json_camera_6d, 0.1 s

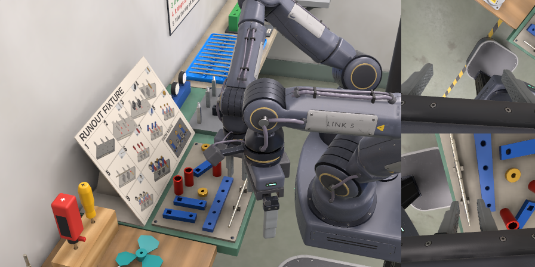R 98 105 1337, 5 80 60, -92 -19 33, 28. L 110 135 929, 4 80 59, -15 -58 80, 110. Base. Camera 1775, -4 -80 -59
{"right": {"position": [0.098, 0.105, 1.337], "rotation": [-0.379, 0.570, -0.729, -0.924, -0.192, 0.330], "gripper": 0.028}, "left": {"position": [0.110, 0.135, 0.929], "rotation": [-0.987, 0.126, -0.099, -0.154, -0.582, 0.799], "gripper": 0.110}, "base": [0.000, 0.000, 0.000]}

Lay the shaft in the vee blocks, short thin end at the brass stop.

{"right": {"position": [0.098, 0.126, 1.324], "rotation": [-0.316, 0.578, -0.752, -0.948, -0.159, 0.276], "gripper": 0.028}, "left": {"position": [0.110, 0.136, 0.929], "rotation": [-0.987, 0.126, -0.098, -0.154, -0.582, 0.798], "gripper": 0.110}, "base": [0.000, 0.000, 0.000]}
